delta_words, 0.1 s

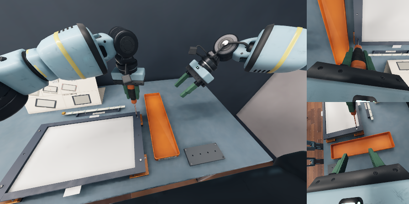R 119 278 361, -63 77 -11, -18 -1 98, 62. L -88 293 334, 0 100 0, -100 0 7, 29. Base. Head -10 45. Camera 492, 0 70 71, 100 0 0

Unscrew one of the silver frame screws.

R right 0 L right 2 down 1 cw 24 close 29 B500500500
